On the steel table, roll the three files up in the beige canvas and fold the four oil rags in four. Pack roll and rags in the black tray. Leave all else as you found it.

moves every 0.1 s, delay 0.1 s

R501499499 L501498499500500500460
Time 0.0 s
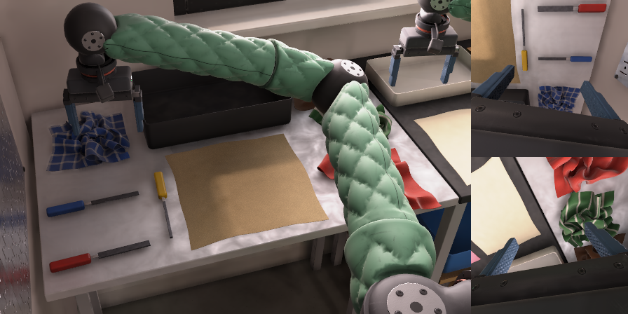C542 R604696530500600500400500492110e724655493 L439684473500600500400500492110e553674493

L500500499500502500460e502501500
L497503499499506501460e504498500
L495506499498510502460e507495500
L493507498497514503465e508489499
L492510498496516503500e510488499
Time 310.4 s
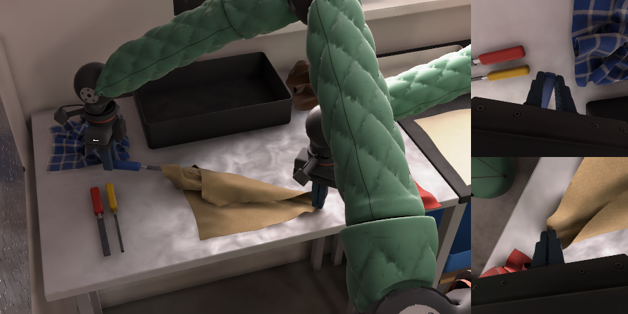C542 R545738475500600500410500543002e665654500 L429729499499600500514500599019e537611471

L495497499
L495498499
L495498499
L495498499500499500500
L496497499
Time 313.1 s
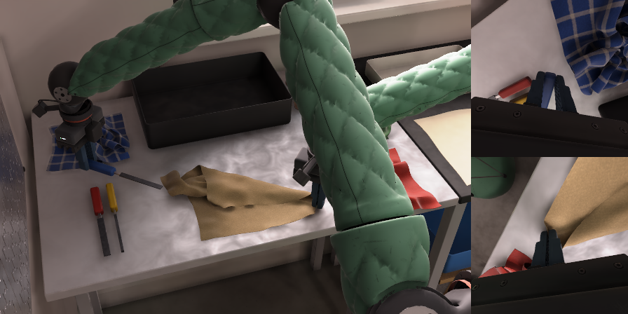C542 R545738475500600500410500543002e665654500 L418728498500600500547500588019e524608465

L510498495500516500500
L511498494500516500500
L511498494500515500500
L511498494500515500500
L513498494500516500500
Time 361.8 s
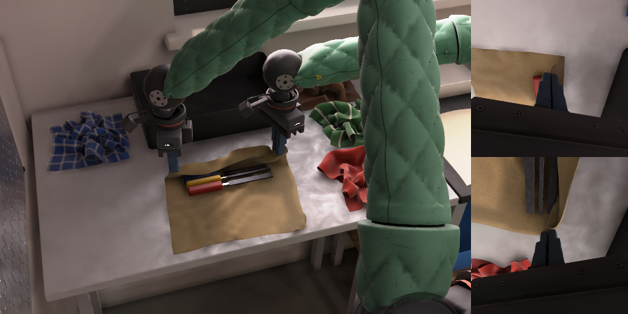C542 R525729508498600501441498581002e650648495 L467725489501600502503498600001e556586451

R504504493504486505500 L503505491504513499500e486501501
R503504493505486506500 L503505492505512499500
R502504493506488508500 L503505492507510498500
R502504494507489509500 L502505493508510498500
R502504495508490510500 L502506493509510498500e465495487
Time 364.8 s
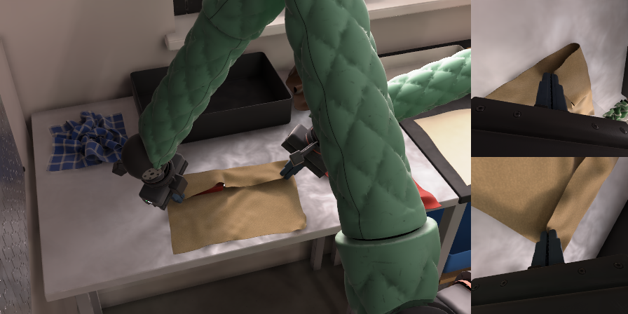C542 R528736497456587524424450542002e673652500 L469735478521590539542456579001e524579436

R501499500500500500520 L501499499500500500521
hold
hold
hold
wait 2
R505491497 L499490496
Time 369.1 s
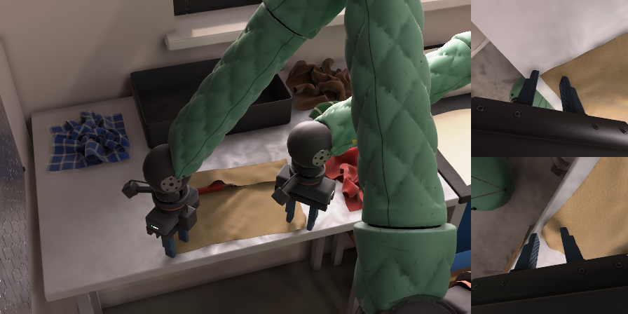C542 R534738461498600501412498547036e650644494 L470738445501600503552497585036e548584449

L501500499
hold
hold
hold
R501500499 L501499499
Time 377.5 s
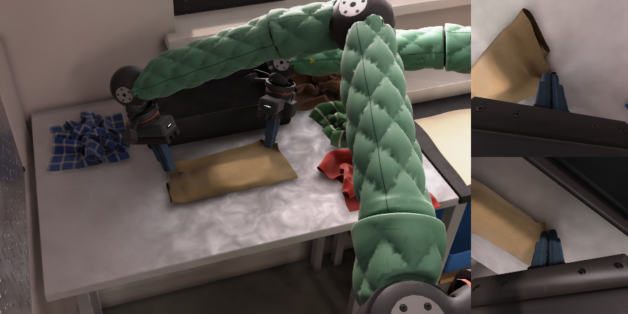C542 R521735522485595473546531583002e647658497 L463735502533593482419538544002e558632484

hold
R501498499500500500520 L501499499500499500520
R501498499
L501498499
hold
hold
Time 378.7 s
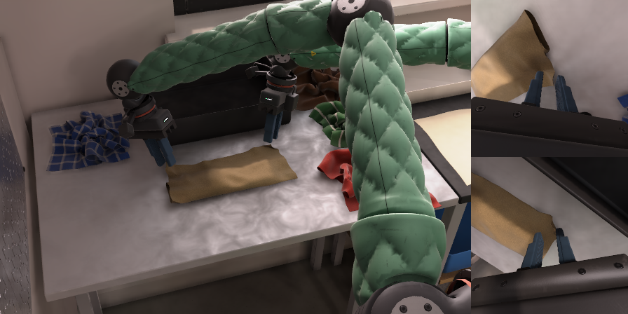C542 R522729524486595473544530585022e648654497 L461729502532593482419536546022e558628481

R505488494504490500500 L501487494505513504500
R504494491505489499500 L503493492506515505500
R504496490505489499500 L503496491506515505500
R504497488505487500500 L504496491505514505500e510496498
R504497487506485500500 L504496491505513505500
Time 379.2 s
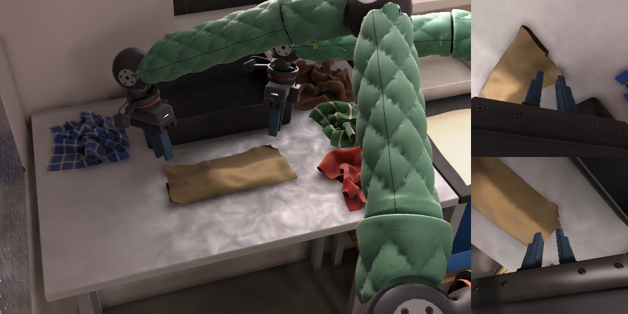C542 R524724520492597479527523594022e649650496 L461724499520597485431525568022e565622478

R504497486506485499500 L505497491505513505500
R504498486506485499500e494496497 L505497492506514505500
R504498486506485500500 L504497492506514504500
R504497486507485500500 L504497491505513504500
R504498487506485499500 L504497491505513505500
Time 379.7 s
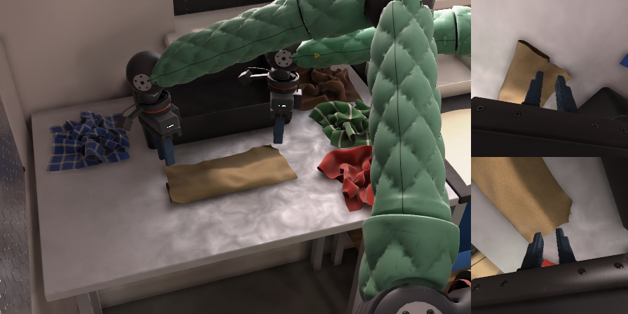C542 R525724513497599489499511599022e649644494 L463724495509599491449512585022e572616475

R504498487506486499500 L505497492505513505500
R504498488506487499500 L504498493505512504500e502494496
R504497489505489500500 L504497494504510503500e500494496
R503498492503491500500 L503497494503508503500
R502498494502494500500 L502497496502505502500
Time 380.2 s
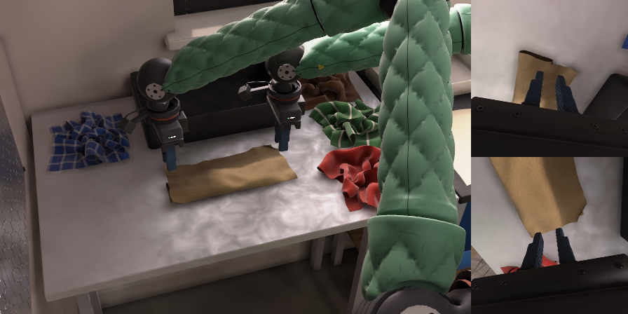C542 R527723507500600499476501597022e650641493 L464723491501600498468502595022e575609470

R502498496501497500500 L502498498501503501500
R501499498
hold
hold
R501502500500500500514 L501502499500500500511
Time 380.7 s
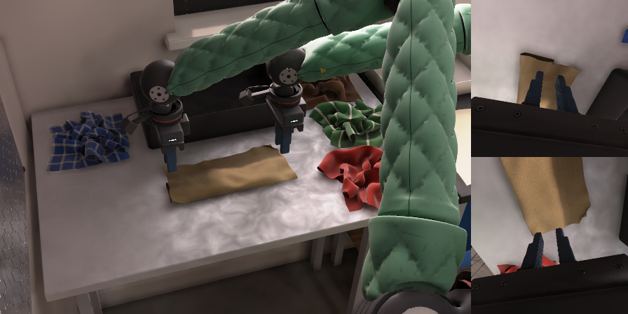C542 R527724507500600500472500596022e650640493 L465723491500600500472500596022e575609470

R501506502499500500500 L501507499499500500500
R501511504 L501511500
R501513505499500499500 L501514500499499499500
R501514504498500499500 L501515499498499499500
R501514503 L500515499
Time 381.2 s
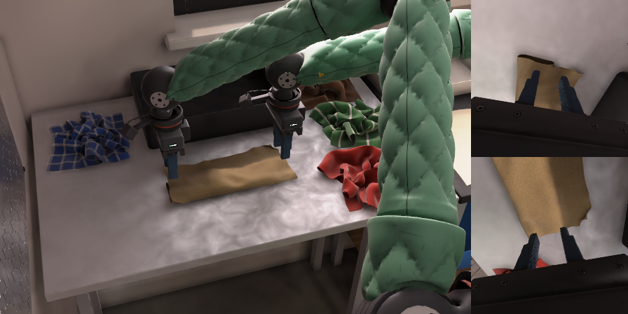C542 R527729509501600498472502596036e648645494 L465729491501600498471502596033e574613473

R502513502 L501513499
R502511500 L501510499e491511508
R501508499 L501507499e492510507
R501505499 L501505499500500500500e494510506
R501502499 L501503499
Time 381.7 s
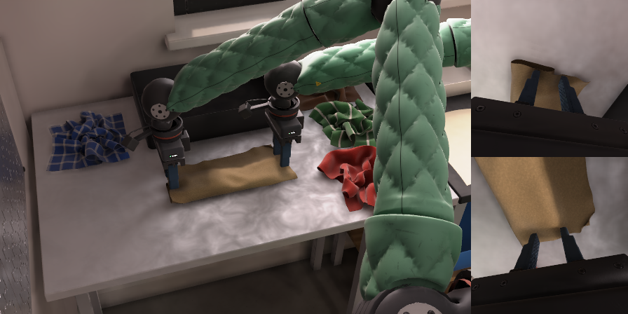C542 R527736510501600497472503596036e648649495 L465736491501600497471503596033e572616474

hold
hold
hold
R501502499499499500500 L501501499
R501506499 L501503499500501500500
hold
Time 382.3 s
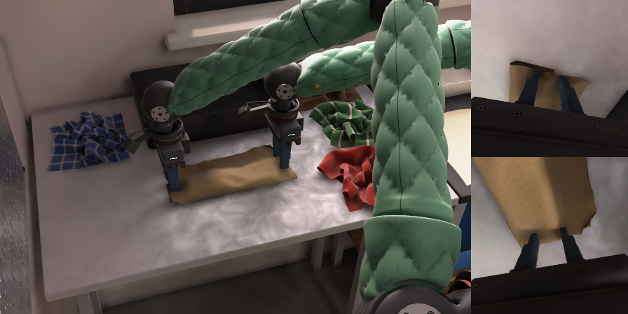C542 R527737510501600496471504596036e648650496 L465737491501600497471503596033e571616475

R501500499 L501500499
hold
hold
hold
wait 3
R501499499
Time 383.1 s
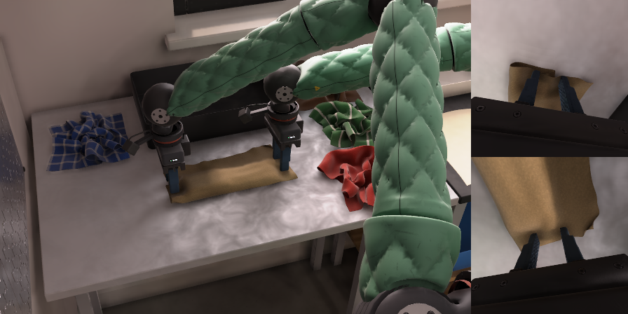C542 R527738510501600496471504596036e648651496 L465738491501600496472504596033e571616475

R501500499 L501500499
hold
R501501499
L501500500
hold
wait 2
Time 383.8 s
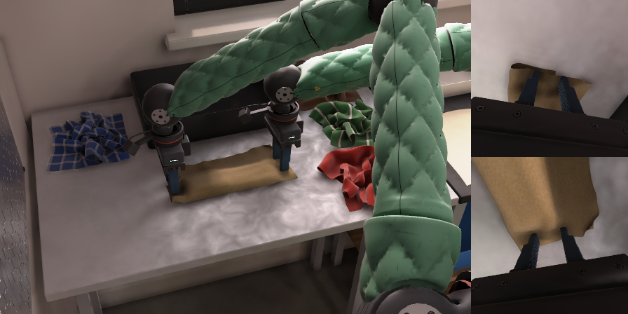C542 R527738510501600496471504596036e648651496 L465738491501600496472504596033e571617475

R501501499500500500493 L501500499500500501493
R501500498
L502500498
R501501497500500500493 L502500498501500500493
R501501497500500500493 L502500498
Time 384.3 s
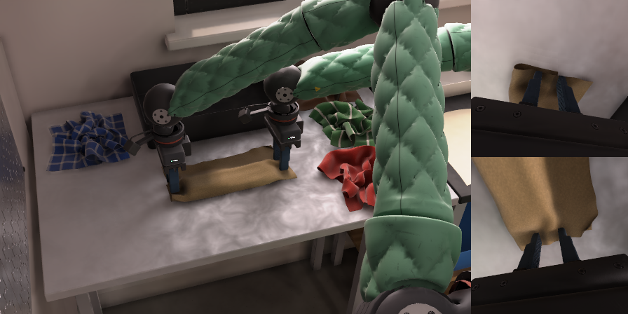C542 R527738509501600497471504596026e648651496 L465738491501600497472504596019e571617475

R501500496500500500493 L501501497500500500493
R501500496499500500493 L502500497
R501501497499500500493 L502500497500500500495
R502501497500500500494
R502500497500500500495 L502500497500500500497
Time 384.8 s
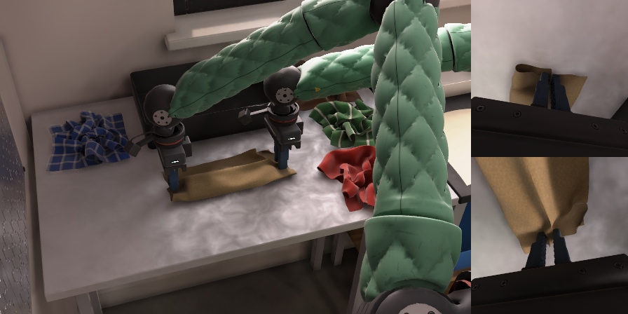C542 R527738508501600496471504596011e648650496 L465739490501600497472503596006e571616475

R501500497
R501500498500500500497
hold
hold
hold
R501500499500500500497
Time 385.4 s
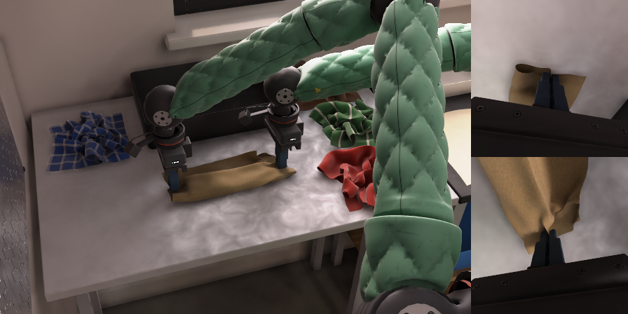C542 R527738508501600496471504596003e648650495 L465739490501600497472503596003e572616475

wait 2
R501499499 L501498498
R501497498 L502497497
R502494497501501501500 L502494497
R502492497 L502491497501500501500
R502491497501500501500 L502490497
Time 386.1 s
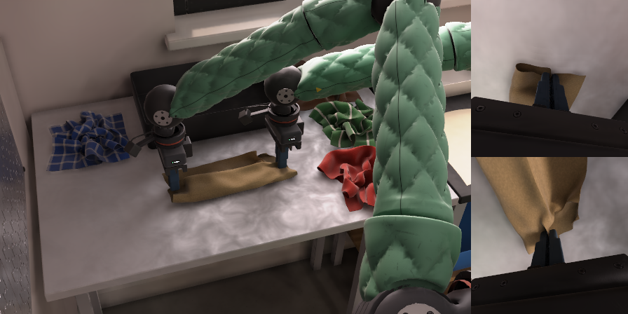C542 R527737507501600497472503596002e649649495 L466737489501600497472503596003e573615474

R501491497501500500500 L502490497
R501491498501500500500 L501490498501500500500
R501491498501500500500 L501491498
R502491497501500501500 L502491497
R502491497501500501500 L502491497501500501500
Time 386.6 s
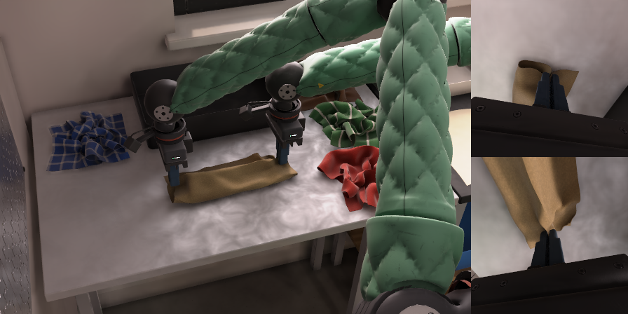C542 R527733506500600499472501596002e649646495 L466733488500600498472502596003e574613472

R502492498 L502491498
R501492498501500500500 L502492498
R500494498 L501494498
R500496498501500500500
R501497499 L501497499
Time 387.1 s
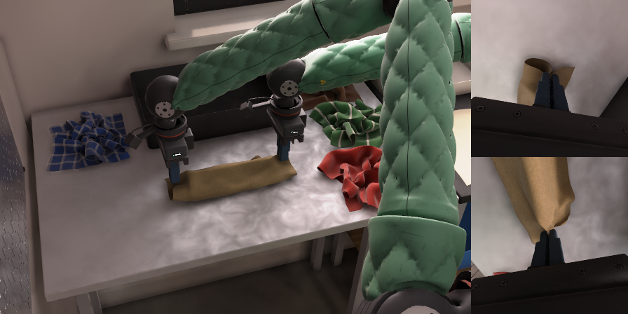C542 R527730506500600500472500596002e650644494 L466730488500600499472501596003e575611471

hold
R502498499
hold
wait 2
R501497498 L501496498
R502495497 L501494497
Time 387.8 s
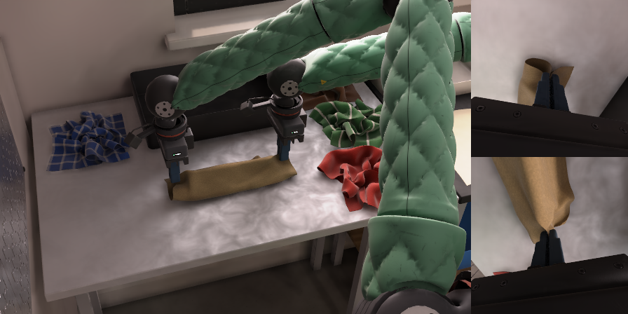C542 R527730506500600500472500596002e650644494 L466730488500600499472501596003e576611471

R502493496 L502492496
R502492495 L502492495
R502491495 L502491495
R503491495 L502491495
R503492494 L502492494
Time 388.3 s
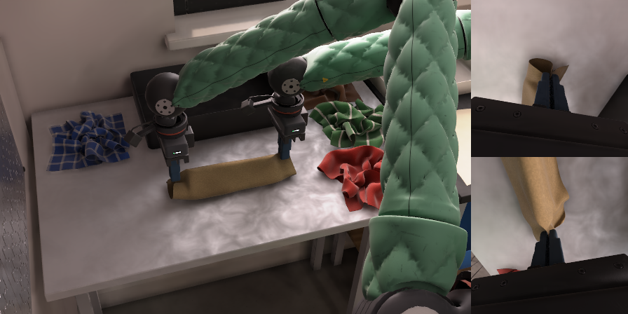C542 R528727504500600500472500596002e651642494 L467727486500600499472500596003e577609470

R503493494 L503493494e497500501
R502493494 L503493493
R502494493 L502493493
R503495493 L502493494
R503495494 L503494495
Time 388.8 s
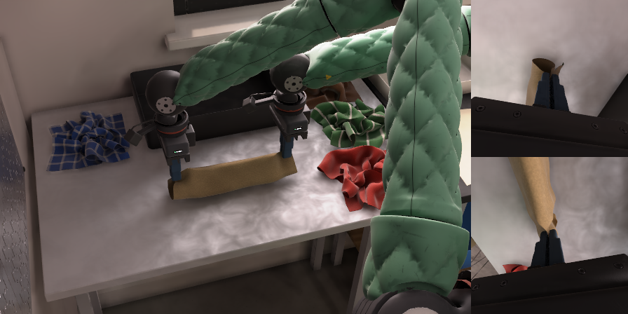C542 R529724501500600500472500596002e652640493 L468724483500600499472500596003e578606468

R502495496 L503495495
R502496497 L502497496
hold
R501498498
hold
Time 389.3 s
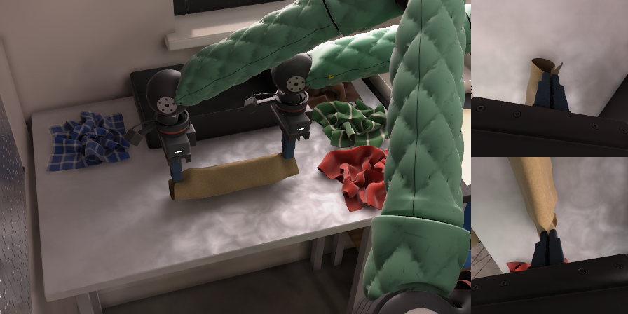C542 R529723499500600500472500596002e652639493 L468723482500600499472501596003e578606467

hold
L501497499
hold
hold
hold
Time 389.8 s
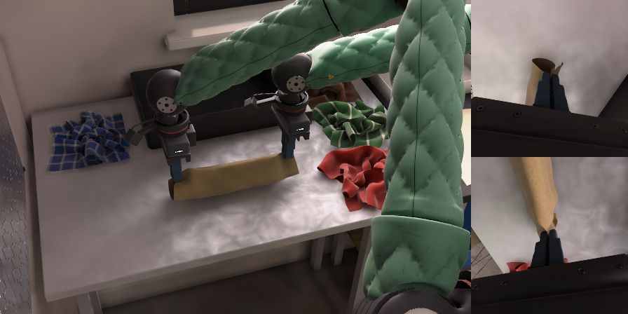C542 R529723499500600500472500596002e652639493 L468723482500600499472501596003e579606467

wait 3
R501496500 L501496499
R501494501 L501494500
R501491502 L502491502
R502490502 L502489502
R502489503 L501488503
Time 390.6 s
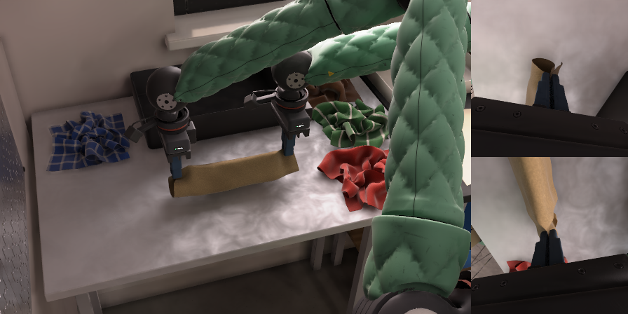C542 R529721500500600500472500596002e653638493 L468721483500600499472501596003e580605467

R501489503 L501489503
R501490502 L501490502
R501492502 L501491501
R502493501 L501492501
R502495500 L501494501
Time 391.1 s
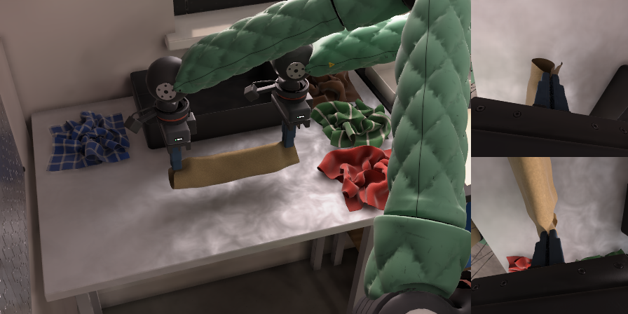C542 R529717502500600500472500596002e653637492 L468717484500600499472501596003e581605466

hold
R501498500
hold
R501498499
hold
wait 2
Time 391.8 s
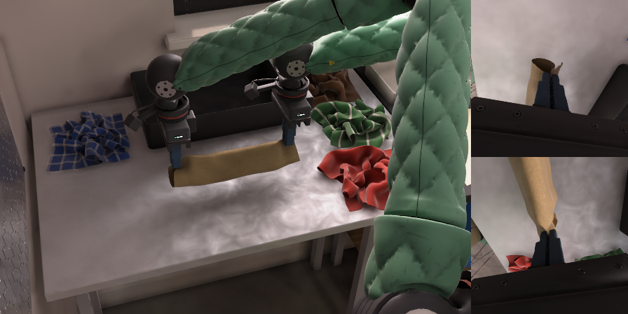C542 R529716502500600500472500596002e653637492 L468716484500600499472501596003e581605466

hold
R500494503 L501494503
R500489509 L500489508
R499484514e496501499 L499484514
R499482518 L499481518
R499481519 L499480519e496503503
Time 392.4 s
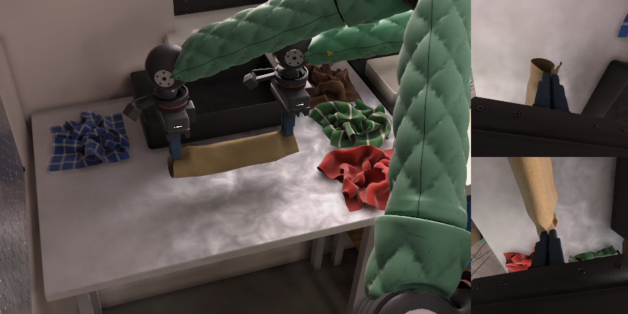C542 R529711508500600500472500596002e653635492 L468711490500600499472501596003e582605466

R499481519 L499480519
R498480519 L498481519
R498480520 L498481519501500500500
R498482521 L498482521
R498485521 L497483522
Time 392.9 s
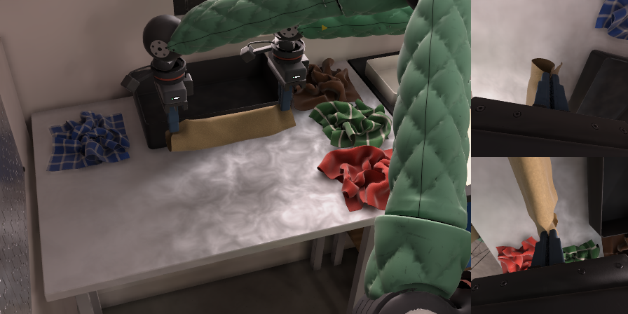C542 R527702519500600500472500596002e650634491 L466702501500600500472500596003e582604465

R497487523 L496487523
R496489524 L495489523
R495492524 L495492524e485511511
R494495524 L495494524e484512511
R494496525 L494496525e482514512
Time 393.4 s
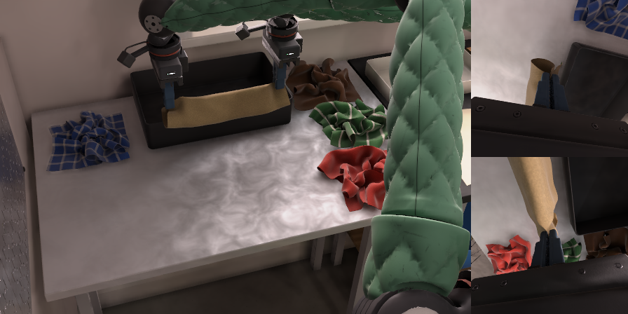C542 R524697533500600500472500596002e644637490 L463697515500600500472500596003e577607468

R494498524 L494497524e481516513
R493498525 L493497525e480516514
R494498525 L493498525e480517514
R494498524 L494498525e480517513
R494498525 L494498525e479519513
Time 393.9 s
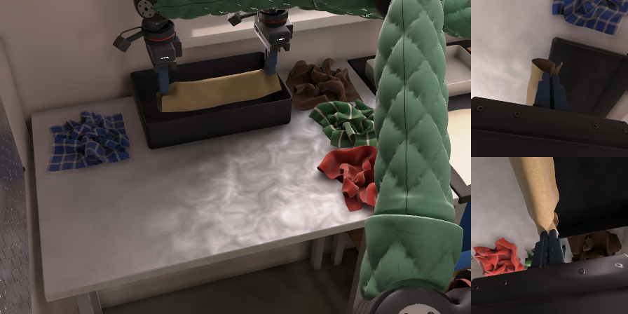C542 R520697547500600500472500596002e634642489 L459697529500600500472500596003e570612472

R493499524 L494499525e478520513
R494501524 L493501524e477520513
R495506522 L493505522e477521514
R495512519 L495511520e478523514
R497518513 L497517514
